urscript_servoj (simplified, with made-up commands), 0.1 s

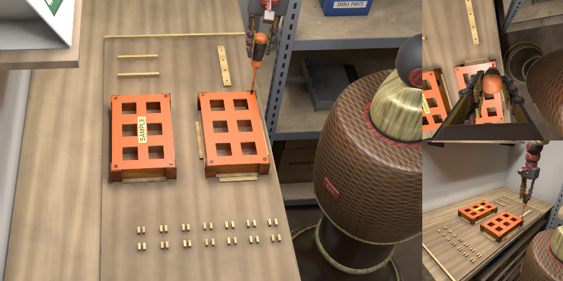R joints 50 -15 31 117 -4 45 72, 265 -307 242, -2 -6 -100, -87 50 -1, 31. Torso joints 297. Base. Camera 978 623 1208, -35 -55 -75, -87 48 5
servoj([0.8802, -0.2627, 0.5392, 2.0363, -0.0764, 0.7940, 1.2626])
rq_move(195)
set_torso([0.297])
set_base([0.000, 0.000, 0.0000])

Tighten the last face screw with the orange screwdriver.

servoj([0.8720, -0.2483, 0.5428, 2.0217, -0.0858, 0.8067, 1.5213])
rq_move(226)
set_base([0.000, 0.000, 0.0001])
